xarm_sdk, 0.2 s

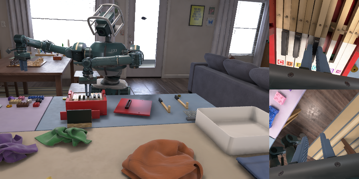R 217 -569 176, -1 0 -100, -43 -90 0, 28. L 357 -75 63, 2 -1 -100, 23 -97 1, 10. Base. Camera 1622 259 507, -95 -2 -30, -4 100 4
right.set_servo_cartesian([217.1, -569.2, 176.2, -179.9, 0.4, -25.6])
right.set_gripper_position(219)
left.set_servo_cartesian([357.0, -74.7, 63.4, 179.5, -0.8, 13.5])
left.set_gripper_position(78)
base.move(0.0, 0.0, 0.0)

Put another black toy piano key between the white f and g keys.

left.set_servo_cartesian([357.0, -74.7, 56.4, 179.5, -0.9, 13.5])
left.set_gripper_position(1)
base.move(-0.1, 0.2, 0.0)
